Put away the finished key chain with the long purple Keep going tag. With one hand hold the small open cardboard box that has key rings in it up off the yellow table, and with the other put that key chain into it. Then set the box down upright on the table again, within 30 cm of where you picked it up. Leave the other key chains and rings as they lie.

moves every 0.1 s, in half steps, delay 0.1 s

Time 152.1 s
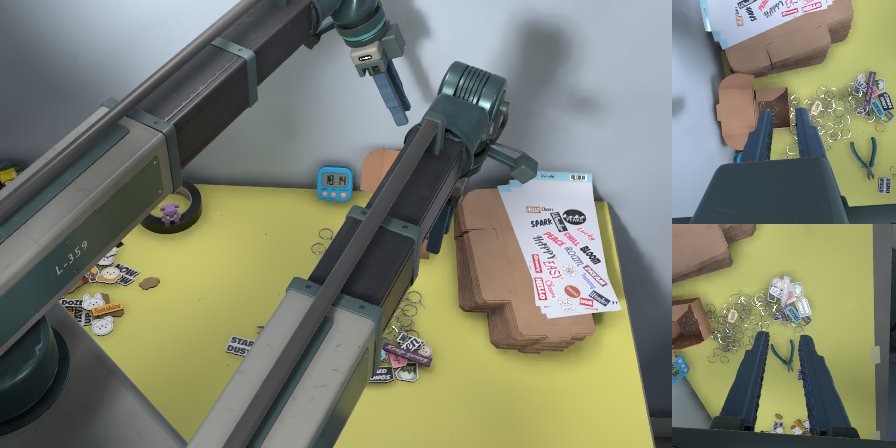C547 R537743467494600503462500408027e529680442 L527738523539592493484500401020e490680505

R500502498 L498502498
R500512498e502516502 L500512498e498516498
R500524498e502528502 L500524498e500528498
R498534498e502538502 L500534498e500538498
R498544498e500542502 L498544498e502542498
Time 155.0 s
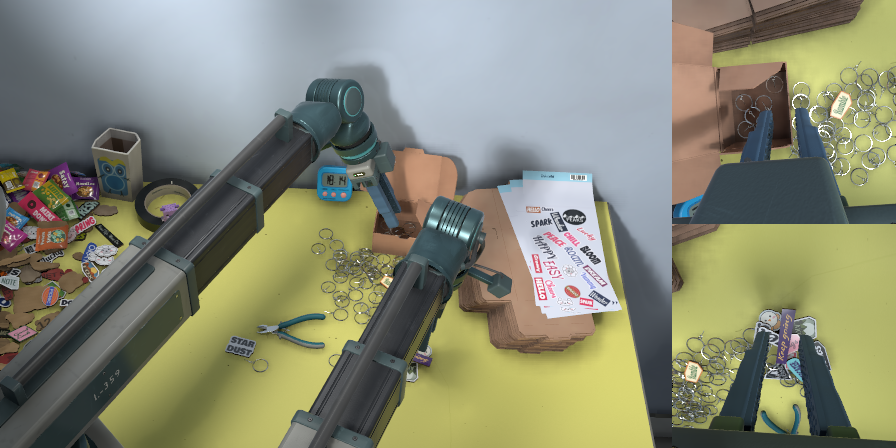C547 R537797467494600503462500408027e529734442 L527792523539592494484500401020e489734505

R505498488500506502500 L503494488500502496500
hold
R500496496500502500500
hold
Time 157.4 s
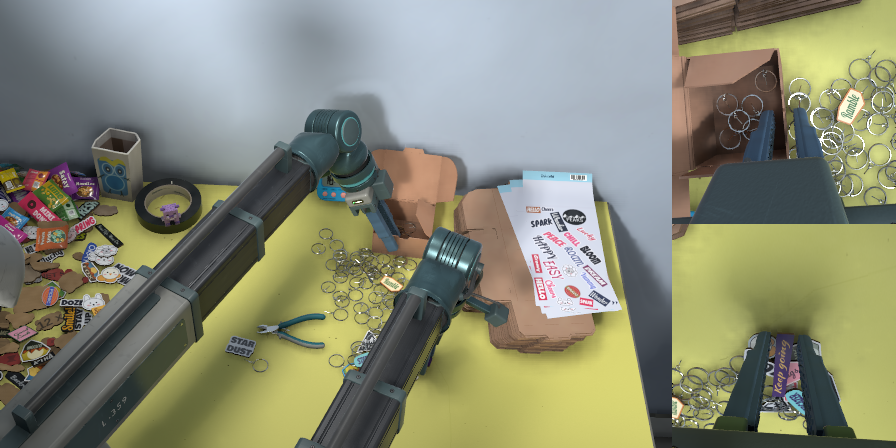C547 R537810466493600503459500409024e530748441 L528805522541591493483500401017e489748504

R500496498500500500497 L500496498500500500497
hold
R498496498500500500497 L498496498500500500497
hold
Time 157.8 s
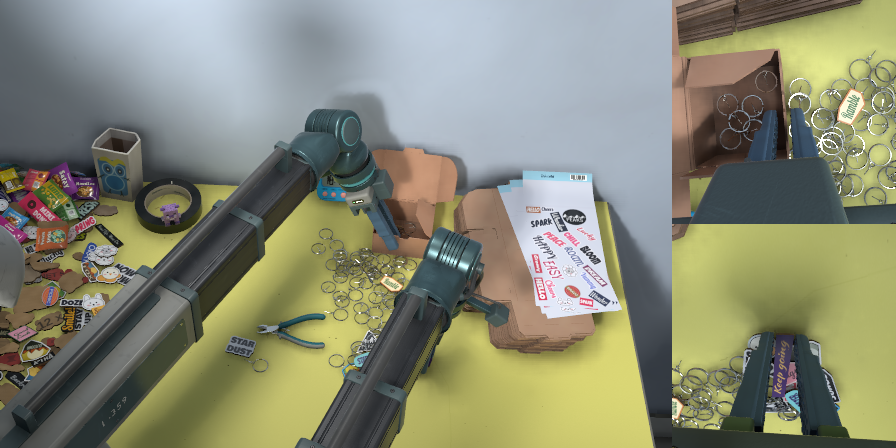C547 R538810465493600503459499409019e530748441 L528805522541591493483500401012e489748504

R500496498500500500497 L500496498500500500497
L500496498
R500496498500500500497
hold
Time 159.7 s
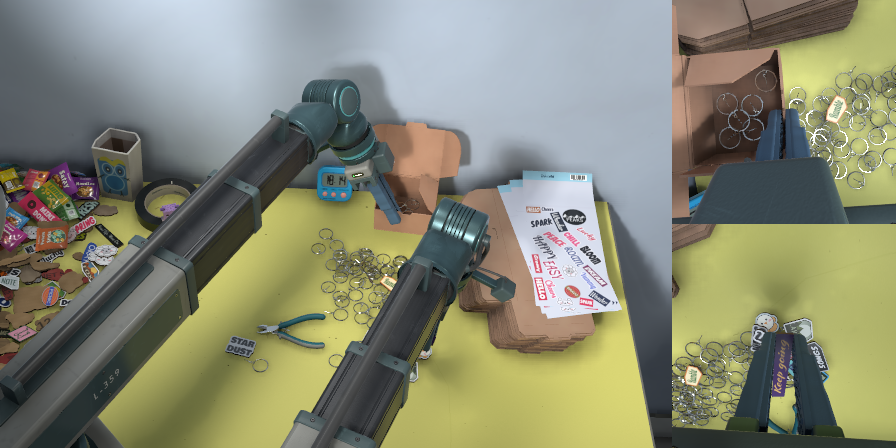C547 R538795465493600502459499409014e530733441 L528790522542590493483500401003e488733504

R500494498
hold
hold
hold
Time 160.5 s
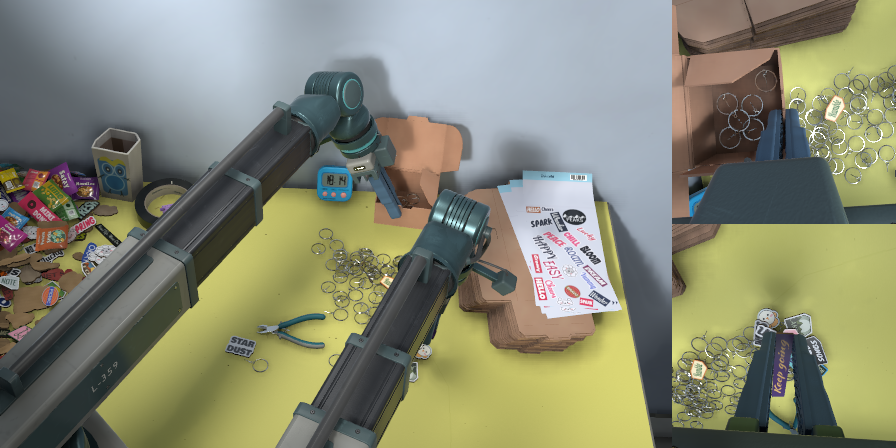C547 R537793466492600503455499410014e530730441 L528788522541591493483500401003e489730504

R497488512511554523500
R497484514509560526500
R497482518507560528500
R497480520505558530500
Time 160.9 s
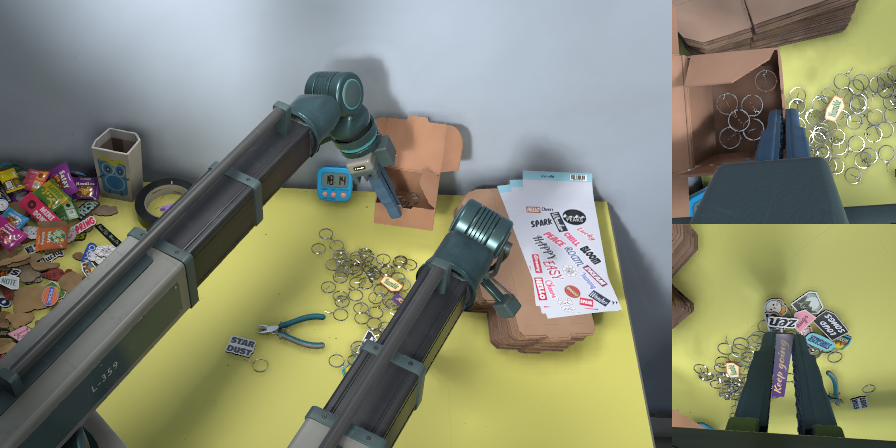C547 R537791468480597516426496433014e536730437 L528787522541591493483500401003e489730504

R497476520503556530500
R497474522501556532500
R495472524500556536500
R495470524498554538500
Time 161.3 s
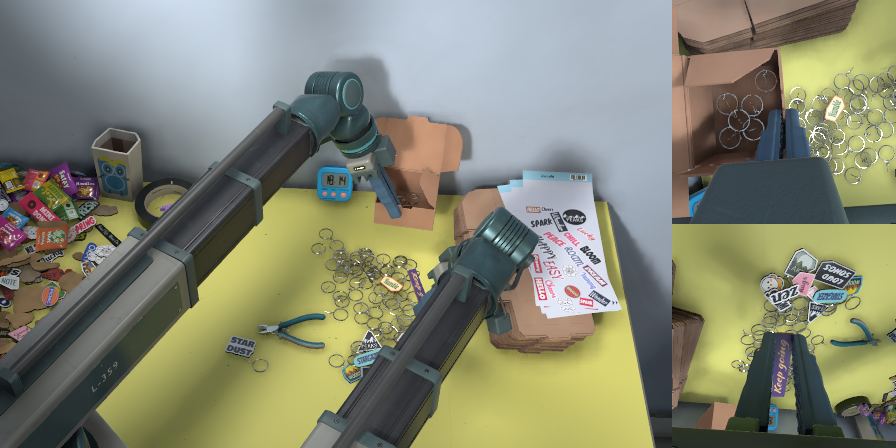C547 R537787473468591528408478469014e542730434 L528787522541591493483500401003e489730504

R497470524496554540500
R497468528492552540500
R495466530492550542500
R495462530492548546500
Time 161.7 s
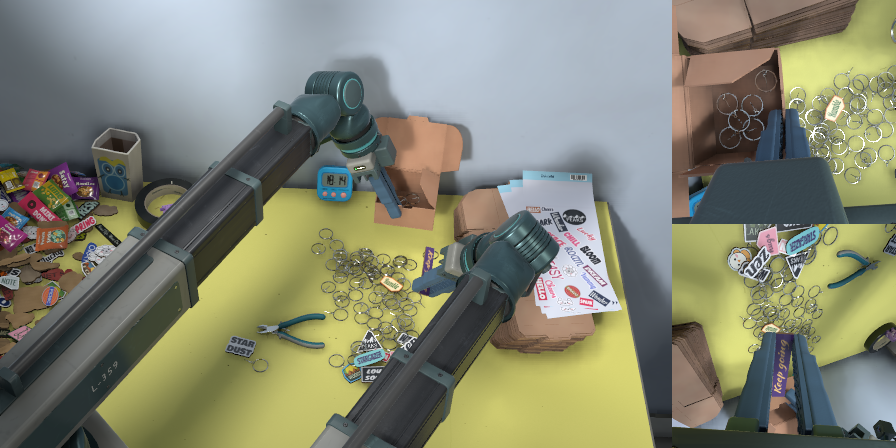C547 R536781479458581540413451507014e547730433 L528787522541591493483500401003e489730504

R495458530490546548500
R494456534490542548500
R494454538490540550500
R494452540486540551500
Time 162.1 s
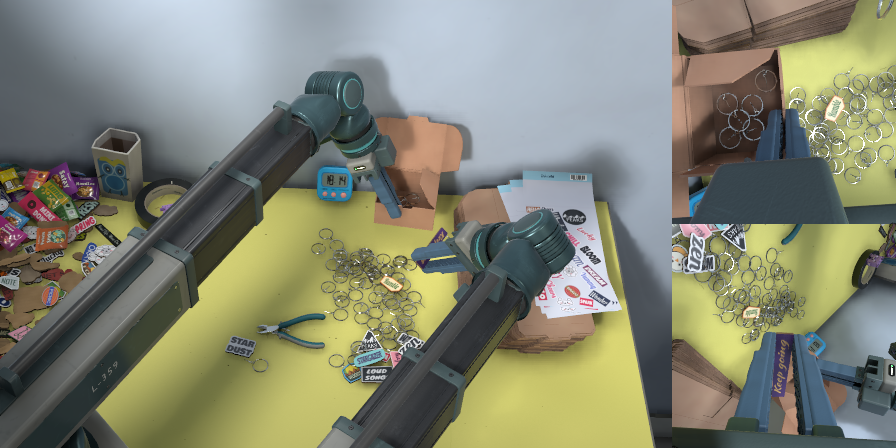C547 R535773486448569550441428537014e552730434 L528787522541591493483500401003e489730504

R494450540484538553500
R494452542484536553500
R494452546482534553500
R492458550478532553500
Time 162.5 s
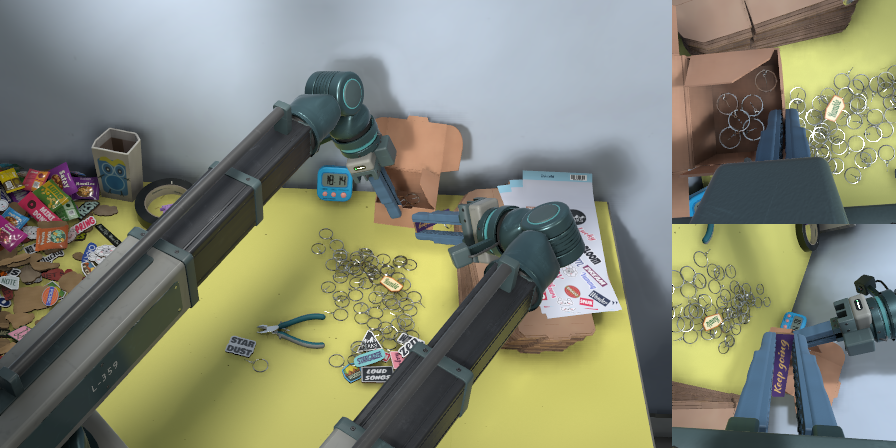C547 R534764495440554559485420557014e555730438 L528787522541591493483500401003e489730504

R492462552474530553500
R492468554470528551500
R491474556468528551500
R491480560464526548500
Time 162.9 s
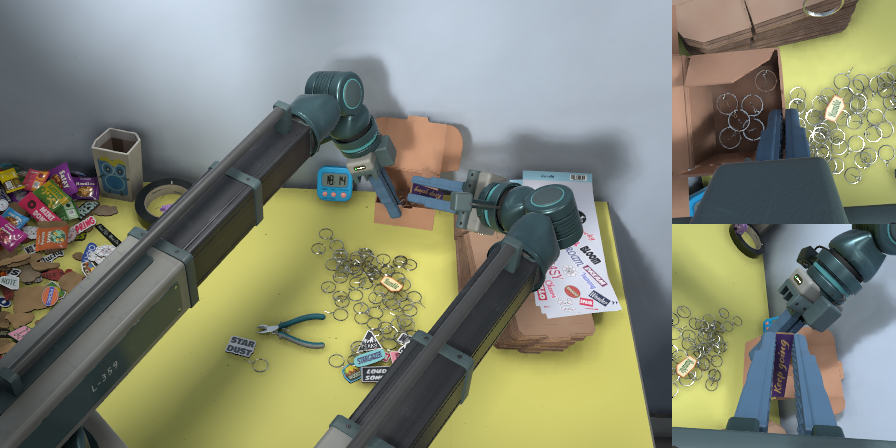C547 R532757506435542564527435571014e557730446 L528787522541591493483500401003e489730504

R491482564464526546500
R491484570462526546500
R491488572462524546500
R493492562466520539500
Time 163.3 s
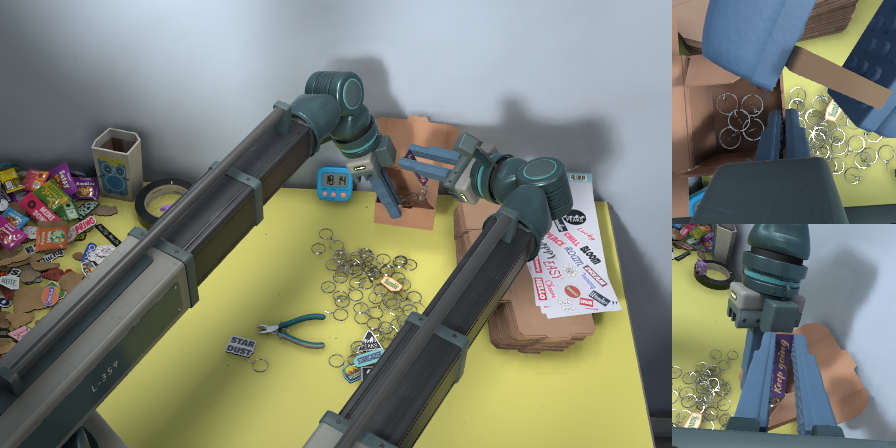C547 R530754520434537565559471576014e557730458 L528787522541591493483500401003e489730504

R494494546475516527500
R497494522487510515500
R498494506
hold
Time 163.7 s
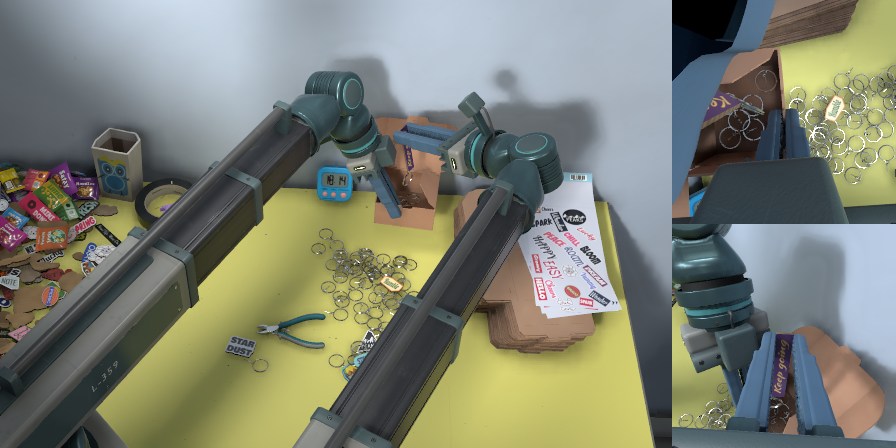C547 R529753531434536566570499571014e557730468 L528787522541591493483500401003e489730504

hold
hold
hold
R500512500496500494500
R500528502488500489500
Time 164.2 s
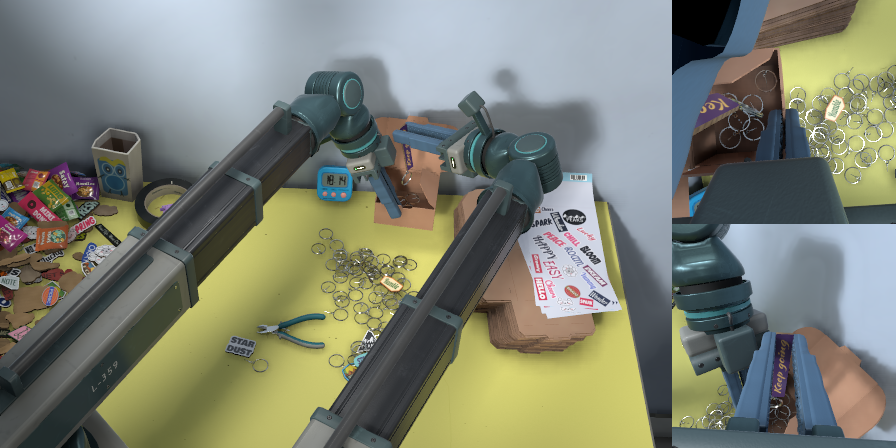C547 R529753531434536566570500571014e557730468 L528787522541591493483500401003e489730504

R500544502483500483500
R500552502479500479500
R502552502479500479500
R504548502481500479500
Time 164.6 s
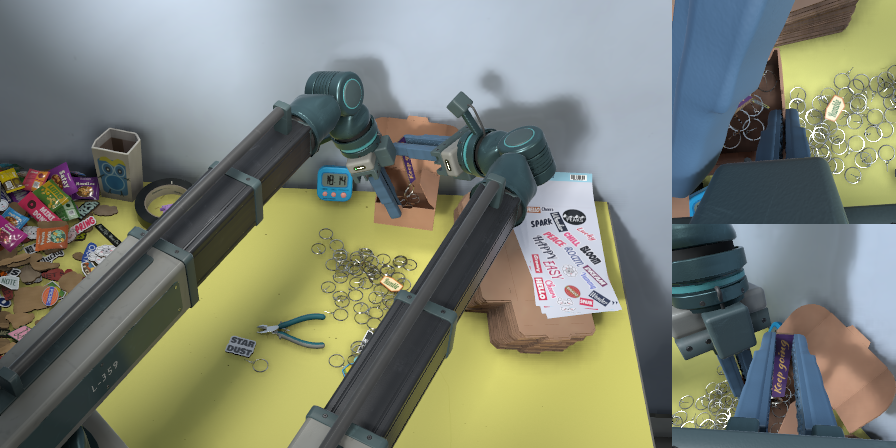C547 R529762532439550561570500571014e554730472 L528787522541591493483500401003e489730504

R506542500481500481500
R508536498483500483500
R510526496489500487500
R510516496492500492511
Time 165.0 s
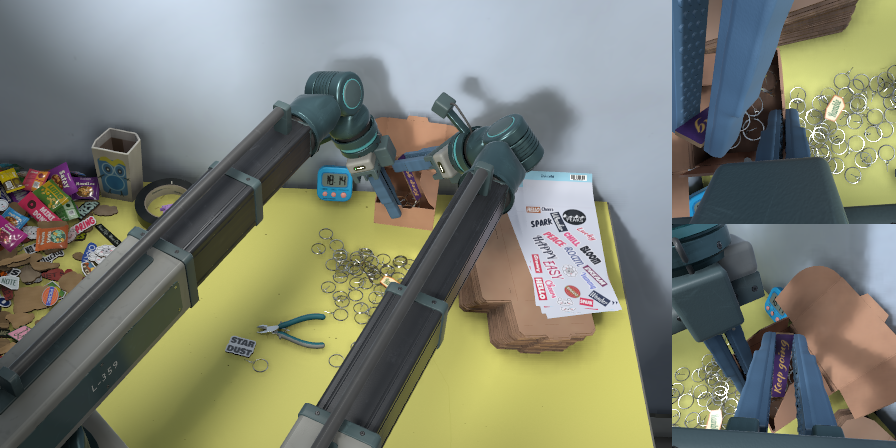C547 R530772533447566553570500571014e551730477 L528787522541591493483500401003e489730504

R506506496
R502500498
R500498498500500500500
hold
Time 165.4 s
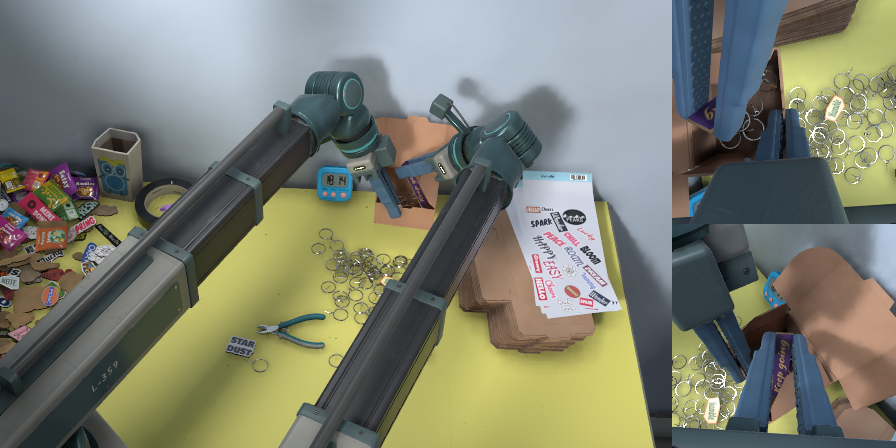C547 R532774532449570550570500571019e551730478 L528787522541591493483500401003e489730504

hold
hold
hold
R508478492508500508500
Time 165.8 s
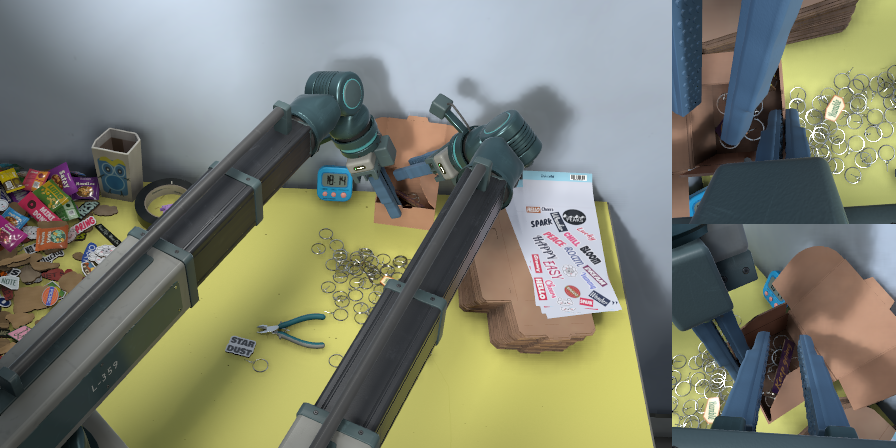C547 R532774532449570550570500571025e551730478 L528787522541591493483500401003e489730504

R519462483515500515500
R540458458517500517500
R555462440515500515500
R555468440512500511500
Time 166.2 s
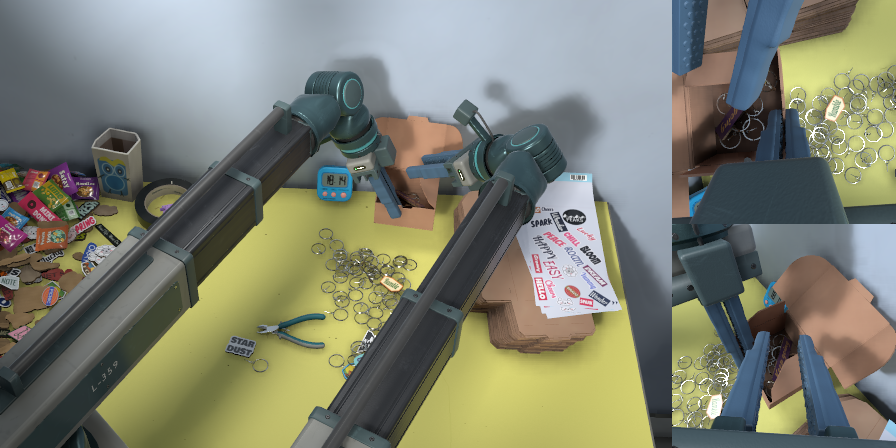C547 R538768527443560556570500571025e558730472 L528787522541591493483500401003e489730504

R542476454508500508500
R521486475
hold
R500496498
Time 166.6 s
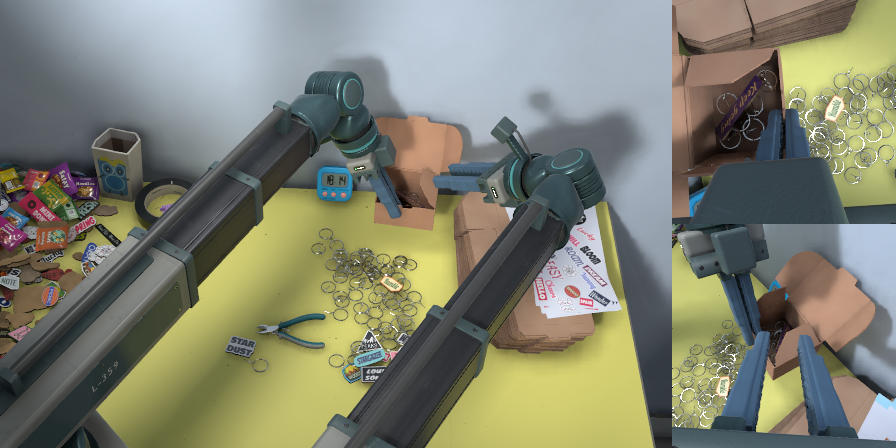C547 R545765519440555559570500571025e567730462 L528787522541591493483500401003e489730504

hold
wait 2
R498496498502500500500
R498494496
hold
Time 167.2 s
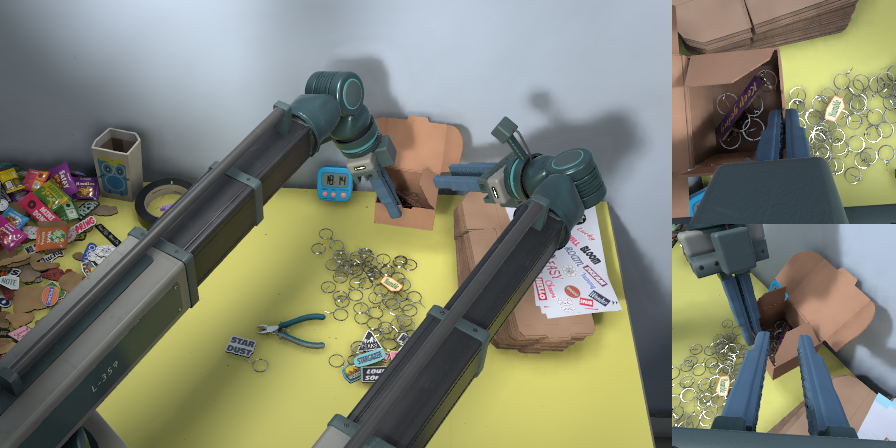C547 R545765519441555559570500571025e567730461 L528787522541591493483500401003e489730504

hold
hold
R498500498 L498502498
R498514498e502518502 L498514498e500518500
R500530498e502534502 L500530498e502534500
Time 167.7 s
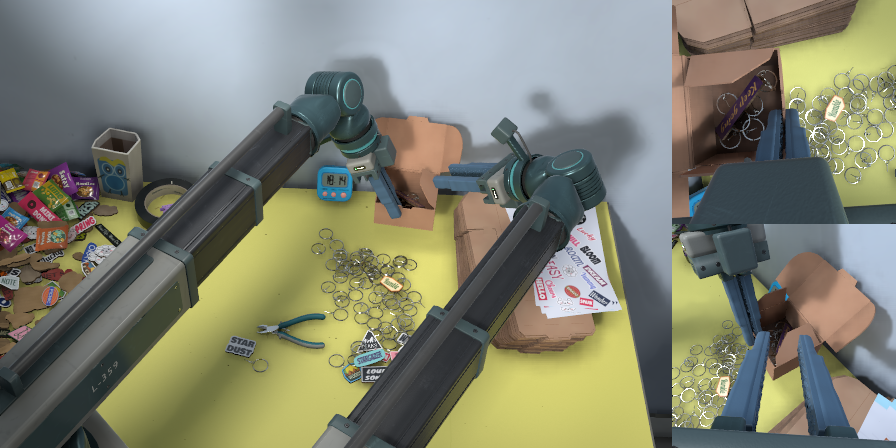C547 R545765519440554559570500571025e567730461 L528788522541591493483500401003e489730504

R500544498e500542504 L500544498e504542500
R500552498e500546504 L500552498e508546498
R498552498e498546506 L500554498e508546498
R498548498e500544504 L500550498e504544500
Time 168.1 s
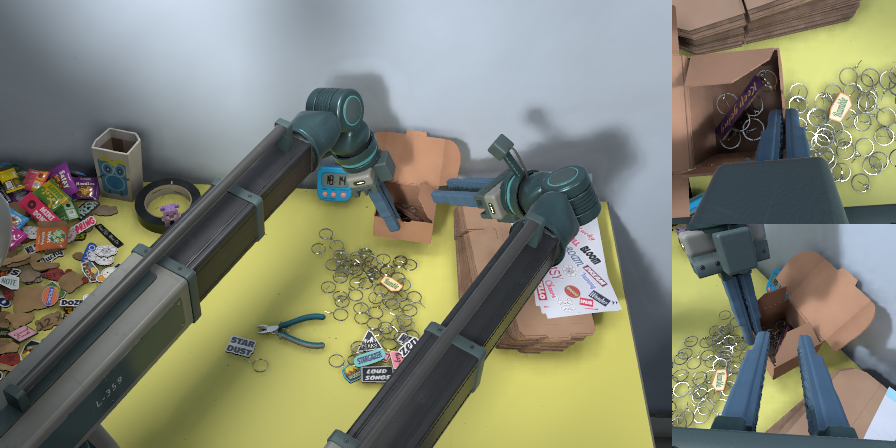C547 R545774519441555559570500571025e567739461 L528796522540591493483500401003e489739504

R500538498e504544500 L498540498e496544500
R500520498e506532500 L498524498e494532502
hold
hold
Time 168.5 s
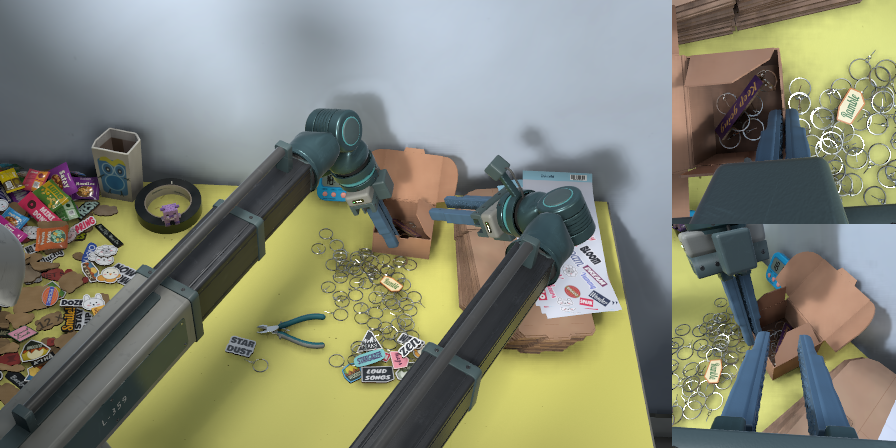C547 R545782519440554559570500571025e567748461 L527805522541591493483500401003e489748504

R500496500
hold
L500496498500500500518
hold
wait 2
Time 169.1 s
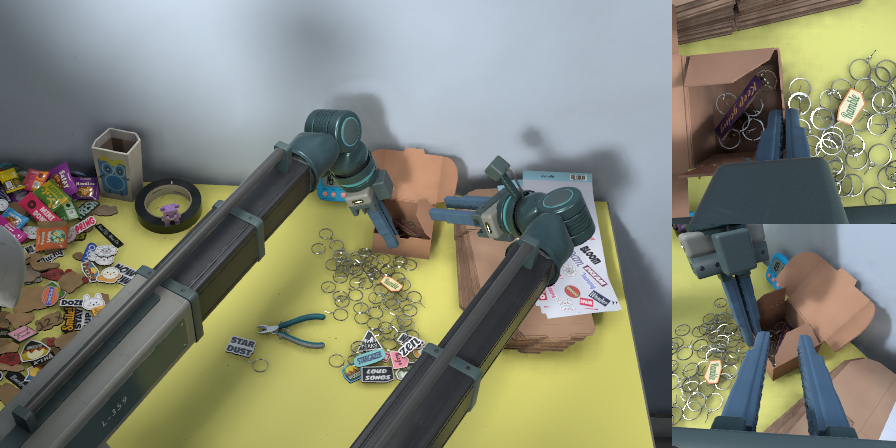C547 R545782519440554559570500571025e567748461 L528805522541591493483500401003e489748504

hold
hold
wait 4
R500492498 L500492500
R500480498e502484502 L500480500e502484500
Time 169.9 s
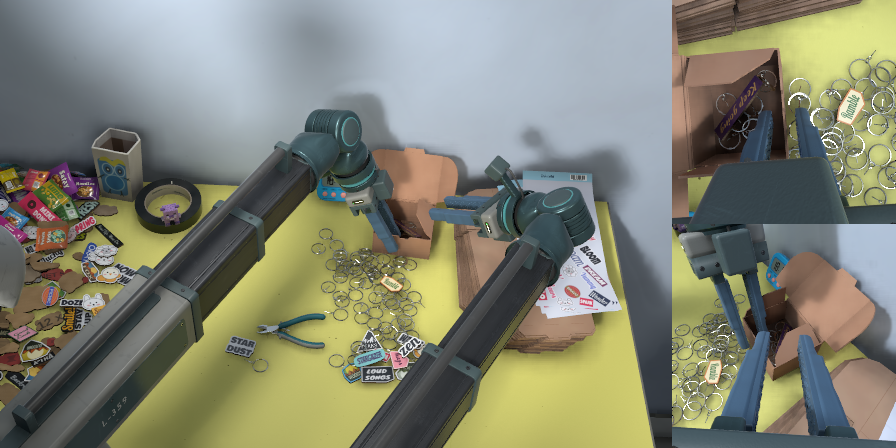C547 R545782519440554559570500571025e567748461 L528805522541591493483500401021e489748504

R500464498e502468502 L498464498e500468500
R498448498e502458500 L498448498e496458500
R498438498e504454498 L498438498e494454502
R500440498e504454498 L500440498e496454500
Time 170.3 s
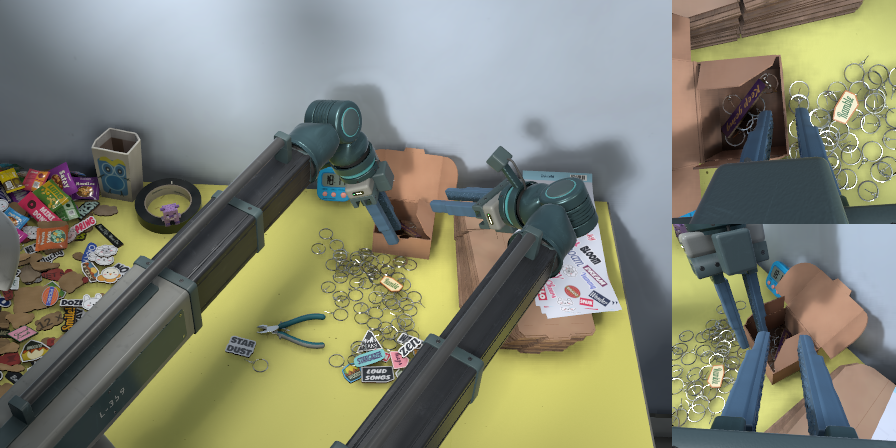C547 R545776519440554559570500571025e567742461 L527799522541591493483500401021e488742504

R500442498e504456500 L500440498e498456500
R500446498e502456500 L500442498502500504500e500456500
R498446498e502456500 L498442498e500456500
R498446498e502456502 L500444498e502456500
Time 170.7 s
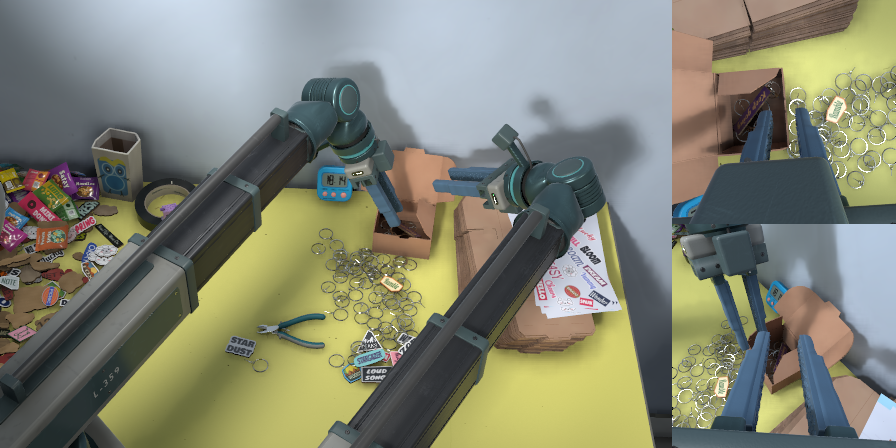C547 R545765519440553560570500571025e568732461 L527789522542590493483500401021e488732504

R498454498e500456504 L500452498e506456500
R500470498e500468504 L500466498e508468500
hold
hold
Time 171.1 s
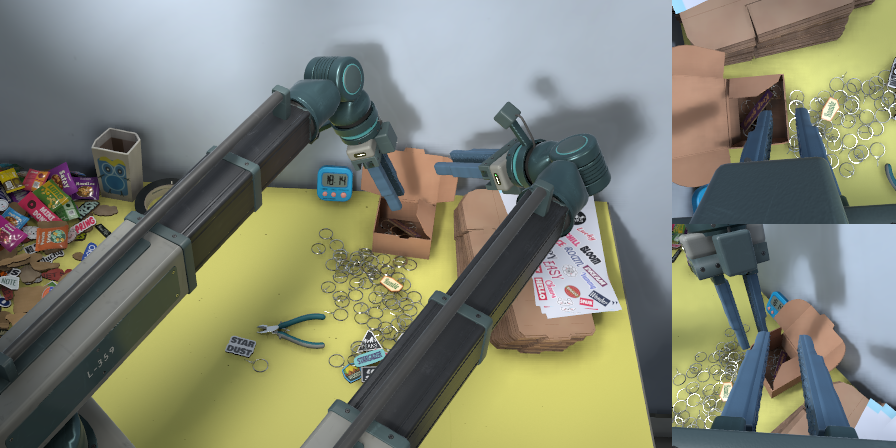C547 R545757519440554559570500571025e567723461 L528780522541591493483500401021e489723504

hold
hold
hold
hold
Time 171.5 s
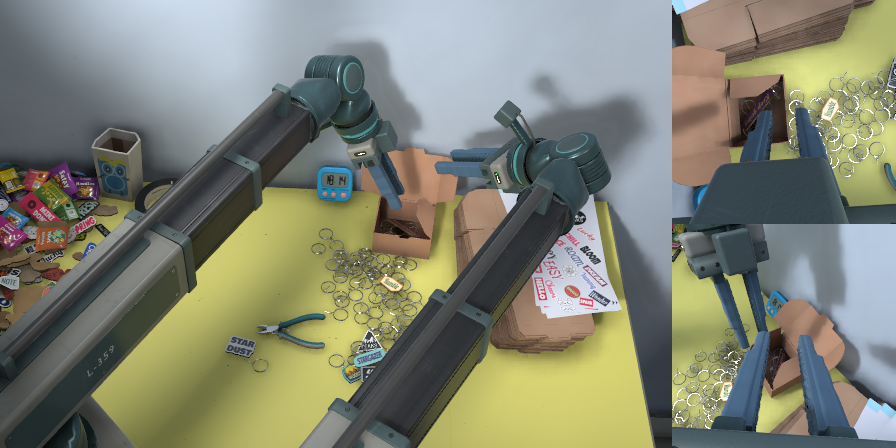C547 R545757519440554559570500571025e567723461 L528780522541591493483500401021e489723504

hold
hold
hold
hold
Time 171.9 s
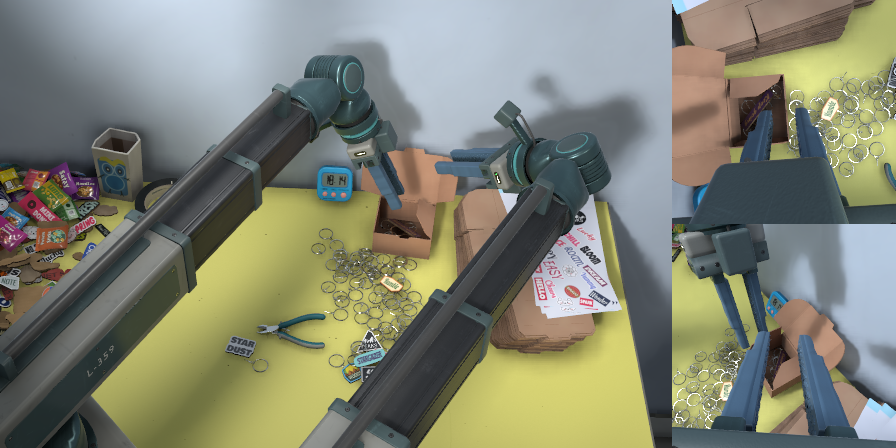C547 R545757519440554559570500571025e567723461 L528780522541591493483500401021e489723504

hold
hold
hold
hold
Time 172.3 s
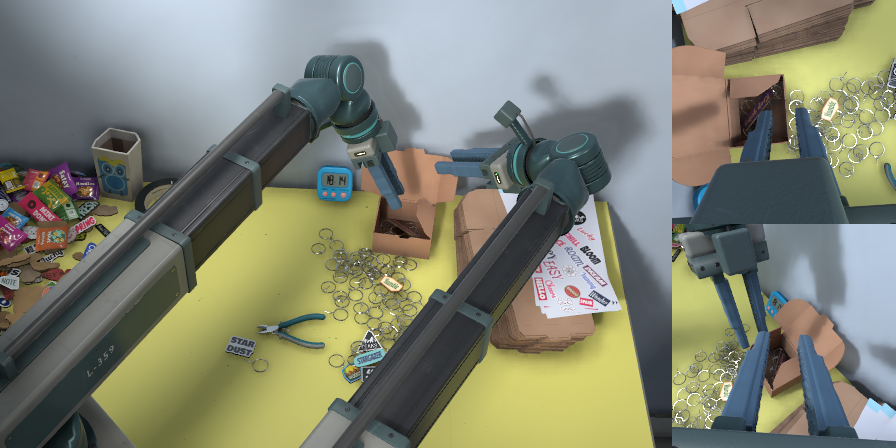C547 R545757519440554559570500571025e567723461 L528780522541591493483500401021e489723504

done
